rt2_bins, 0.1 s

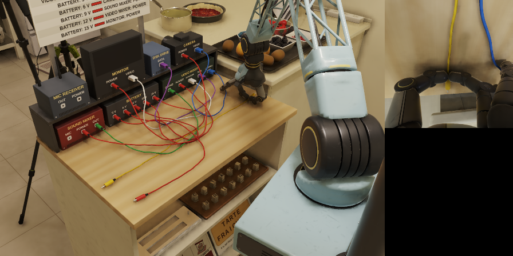R 549 -541 4, 10 -17 -98, 98 -14 12, 0, tips 0 -14 156, 30 118 162, 0 9 159, -30 119 162. Camera -56 687 832, 48 -66 -59, -81 -59 0

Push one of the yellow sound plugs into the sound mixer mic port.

0 128 129 132 128 128 128 255 128 128 128 128 126 129 128 129 129 128 126 130
